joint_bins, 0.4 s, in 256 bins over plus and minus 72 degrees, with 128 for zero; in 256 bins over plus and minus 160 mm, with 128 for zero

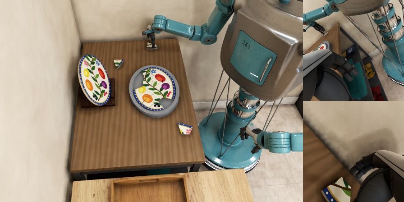R joints 0 14 38 108 -21 -102 71, 249 -581 44, 0 0 -100, -39 -92 0, 76, tips 15 1 124, 24 92 126, 6 92 125. L joints 62 67 -76 108 109 -66 -78, 358 252 118, 0 0 -100, 29 96 0, 52, tips 15 -13 124, 24 -80 126, 6 -80 126. Torso joints 334. Base. Camera 1029 468 1107, -38 -50 -78, -81 59 2

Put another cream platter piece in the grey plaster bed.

127 126 128 123 127 134 131 176 128 132 128 128 124 128 128 124 128 128 128 128 128 128 128 128 141 128 128 128 128 128 128 128 128 128 128 128 128 128
